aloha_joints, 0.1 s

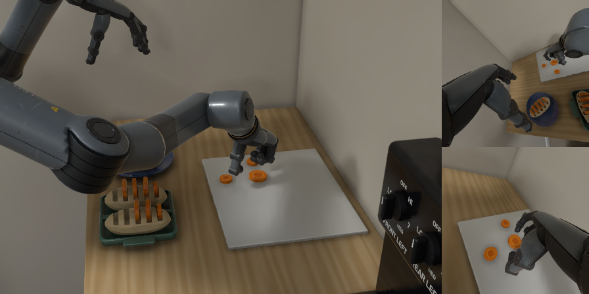R joints 43 42 -53 74 51 -44 29, 701 -195 944, -4 13 -99, 98 21 -1, 30, tips 17 15 108, 27 78 109, 6 44 74, -13 40 66. L joints 31 -6 -32 117 -12 -115 35, 505 6 1188, 0 0 -100, -100 0 0, 96, tips 17 13 122, 29 -106 123, 6 -107 125, -18 -107 121. Torso joints 801. Base. Camera 26 -1090 1637, 48 72 -50, 83 -56 0
[0.550, -0.097, -0.564, 2.036, -0.216, -2.013, 0.616, 1.00, 0.017, 0.013, 0.122, 0.029, -0.106, 0.123, 0.006, -0.107, 0.125, -0.018, -0.107, 0.121, 0.757, 0.735, -0.917, 1.294, 0.893, -0.760, 0.513, 0.31, 0.017, 0.015, 0.108, 0.027, 0.078, 0.109, 0.006, 0.044, 0.074, -0.013, 0.040, 0.066, 0.801, 0.000, 0.000, 0.000]

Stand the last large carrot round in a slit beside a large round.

[0.549, -0.098, -0.565, 2.038, -0.217, -2.015, 0.616, 1.00, 0.017, 0.013, 0.122, 0.029, -0.106, 0.123, 0.006, -0.107, 0.125, -0.018, -0.107, 0.121, 0.792, 0.663, -0.899, 1.118, 1.006, -0.692, 0.434, 0.31, 0.017, 0.014, 0.108, 0.027, 0.078, 0.109, 0.006, 0.044, 0.074, -0.013, 0.040, 0.066, 0.801, 0.000, 0.000, 0.000]
